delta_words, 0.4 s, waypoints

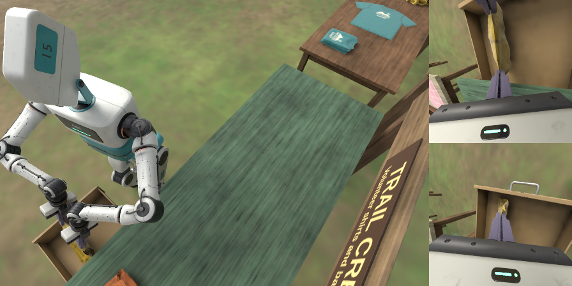R -698 1129 223, -27 90 -33, 57 43 70, 2. L -578 1128 124, -28 90 -34, 57 44 69, 3. Base. Camera 1965, 2 86 51, 100 -2 0

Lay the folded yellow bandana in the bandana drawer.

R right 55 down 80 away 67 tipnear 1 tipleft 1 close 2 L right 55 down 81 away 67 tipnear 1 close 3 B500500500
